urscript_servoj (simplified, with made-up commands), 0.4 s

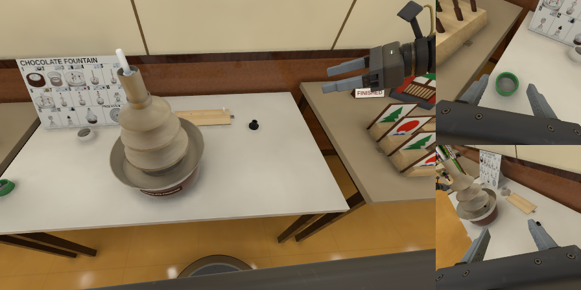R joints 132 78 -114 121 -41 22 -85, 497 -314 393, 46 70 -55, 83 -56 -1, 73. L joints 67 90 -114 82 10 -1 -82, 464 749 75, 78 16 -60, 20 -98 0, 73. Torso joints 670. Base. Camera 126 -7 640, 62 -6 -78, -9 -100 0
right: servoj([2.3068, 1.3687, -1.9957, 2.1181, -0.7184, 0.3909, -1.4848])
right: rq_move(86)
left: servoj([1.1665, 1.5772, -1.9958, 1.4269, 0.1705, -0.0126, -1.4262])
left: rq_move(85)
set_torso([0.670])
set_base([0.000, 0.000, 0.0000])

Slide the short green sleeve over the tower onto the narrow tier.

right: servoj([2.3508, 1.5054, -1.9380, 2.0130, -0.9359, 0.4399, -1.6107])
left: servoj([1.1425, 1.5387, -2.0087, 1.3903, 0.2029, -0.0213, -1.4012])
set_base([0.000, 0.000, -0.0001])
